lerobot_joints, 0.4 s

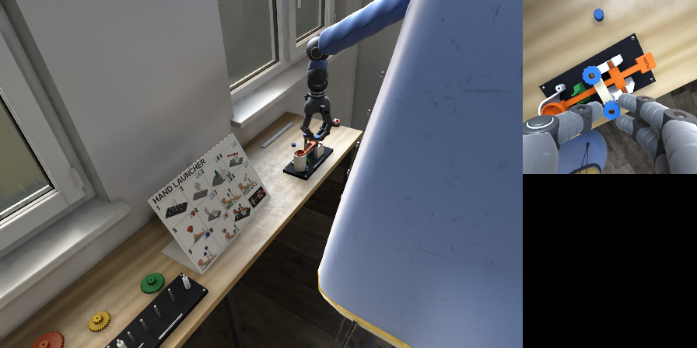R joints 86 73 -117 93 -59 -3 -129, 612 -668 897, 0 0 -100, -52 -85 0, 18, tips 0 -21 177, 15 20 178, -15 19 178. Torso joints 911. Base. Camera 8 454 1701, 50 -61 -62, -81 -58 -8
{"j1.pos": 85.6, "j2.pos": 73.4, "j3.pos": -117.3, "j4.pos": 93.5, "j5.pos": -58.6, "j6.pos": -3.4, "j7.pos": -129.1, "grip.pos": 12, "thumb_x.pos": 0.0, "thumb_y.pos": -20.9, "thumb_z.pos": 176.7, "index_x.pos": 15.2, "index_y.pos": 19.9, "index_z.pos": 178.0, "middle_x.pos": -15.2, "middle_y.pos": 19.3, "middle_z.pos": 177.9, "t1.pos": 910.8, "forward.pos": 0.0, "left.pos": 0.0, "turn_left.pos": 0.0}

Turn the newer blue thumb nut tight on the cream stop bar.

{"j1.pos": 87.4, "j2.pos": 73.0, "j3.pos": -120.2, "j4.pos": 93.5, "j5.pos": -57.6, "j6.pos": -3.0, "j7.pos": -164.7, "grip.pos": 0, "thumb_x.pos": 0.0, "thumb_y.pos": -17.5, "thumb_z.pos": 176.1, "index_x.pos": 15.2, "index_y.pos": 16.9, "index_z.pos": 178.2, "middle_x.pos": -15.2, "middle_y.pos": 16.2, "middle_z.pos": 178.0, "t1.pos": 913.2, "forward.pos": 0.0, "left.pos": 0.0, "turn_left.pos": 0.0}
